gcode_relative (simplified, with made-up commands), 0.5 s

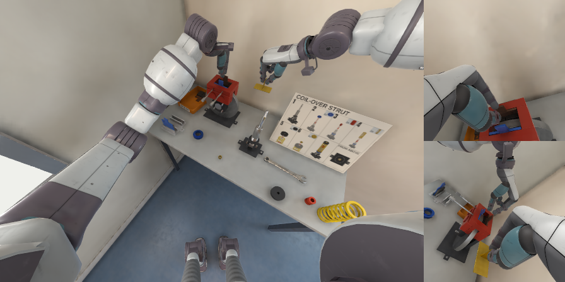R 687 -272 351, 27 -6 -96, 67 73 14, 0, tips 22 48 153, 25 66 156, 9 55 83. L 808 -106 316, 6 -16 -99, -91 39 -12, 0, tips 20 -45 153, 24 -71 155, 9 -54 90. Base. Camera 157 -4 717, 54 -4 -84, -7 -100 0

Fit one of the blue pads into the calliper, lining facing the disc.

T2 G91 G1 X13.2 Y-10.0 Z-0.4 A0.0 B0.0 C0.0 S11.0
T2 M100 (thumb) 0.1 3.8 0.0
T2 M100 (index) -0.6 -5.1 -0.2
T2 M100 (middle) 0.0 0.1 1.6
